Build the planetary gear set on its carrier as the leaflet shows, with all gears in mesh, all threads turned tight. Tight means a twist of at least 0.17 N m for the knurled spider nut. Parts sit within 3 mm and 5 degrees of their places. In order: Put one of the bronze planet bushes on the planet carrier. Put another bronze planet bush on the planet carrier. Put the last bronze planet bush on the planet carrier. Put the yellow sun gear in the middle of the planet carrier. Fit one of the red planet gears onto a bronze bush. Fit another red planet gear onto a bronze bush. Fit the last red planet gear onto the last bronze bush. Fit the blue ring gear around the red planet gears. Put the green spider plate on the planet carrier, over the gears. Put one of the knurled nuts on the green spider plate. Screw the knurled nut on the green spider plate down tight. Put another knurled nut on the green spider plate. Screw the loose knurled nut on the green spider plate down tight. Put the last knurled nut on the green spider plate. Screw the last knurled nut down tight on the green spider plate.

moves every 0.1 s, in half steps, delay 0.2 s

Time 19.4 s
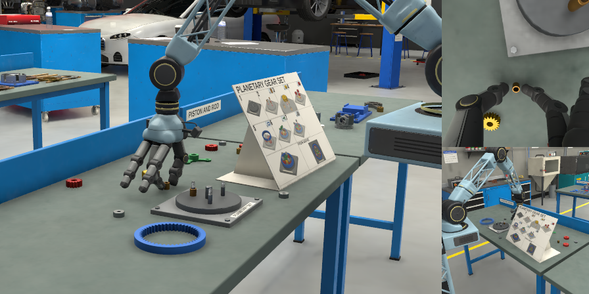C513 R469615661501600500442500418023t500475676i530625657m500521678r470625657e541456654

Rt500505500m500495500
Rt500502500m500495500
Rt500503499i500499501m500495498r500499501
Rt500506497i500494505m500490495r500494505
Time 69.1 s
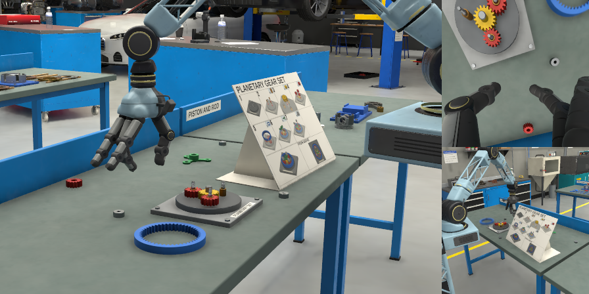C513 R456595636504600497430500428058t500458676i530622660m500540678r470621660e542452641

R410500548502472504500r500503497
R412500548502472504500
R413504549502472504500
R413508549502472504500
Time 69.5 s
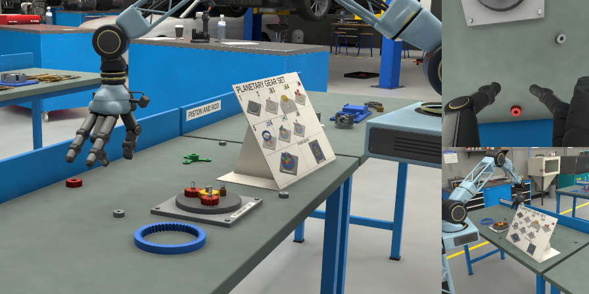C513 R436595647503600498447500415058t500458676i530622660m500540678r470625657e533465647

R416522546502472504500
R423534542503472505500
R442540532500478504500
R464534521500486504500
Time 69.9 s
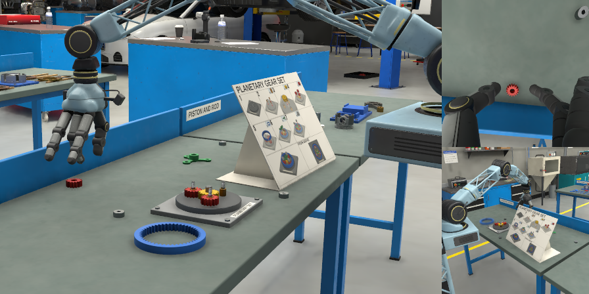C513 R417597657502600500467501406058t500458676i530622660m500540678r470625657e523485652

R482520509
hold
hold
R503500501
